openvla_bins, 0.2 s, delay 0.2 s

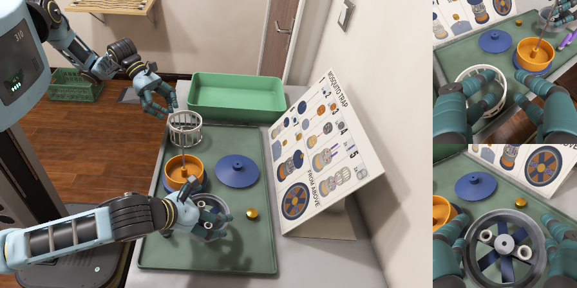R -19 151 676, 58 10 81, 65 54 -53, 94, tips 19 -55 131, 19 55 131, -19 63 129, -19 -63 129. L -151 -105 883, 61 79 6, -62 51 -59, 24, tips 19 20 131, 19 -20 131, -19 -20 131, -19 20 131. Base. Camera 673, 4 -73 -68

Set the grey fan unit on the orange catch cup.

123 93 118 127 136 137 216 128 128 128 128 128 128 128 126 127 128 130 127 128 128 128 128 128 128 57 128 128 128 128 128 128 128 128 128 128 128 128 128 128 128
